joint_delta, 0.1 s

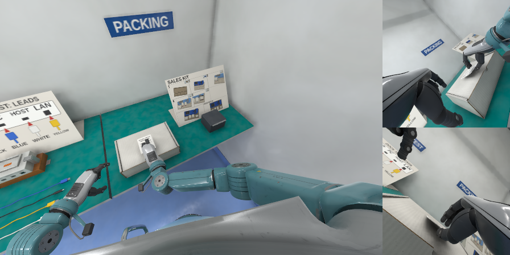R joints 37 -3 -89 69 123 62 -74, 474 132 104, 70 22 -68, 66 16 73, 15, tips 15 30 124, 21 61 125, 4 61 125. L joints -36 30 8 127 36 -19 -8, 355 287 137, 51 -13 -85, -82 21 -53, 51, tips 15 -2 124, 15 -92 126, 7 -44 74. Torso joints 405. Base. Head -12 50. Camera 114 -15 657, 63 -13 -77, -20 -98 0

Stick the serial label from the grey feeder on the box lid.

R484518496540493519485499t500501500i500500500m500500500 L500500500501500500500501t500500500i500500500m500500500 B500500500 E501500
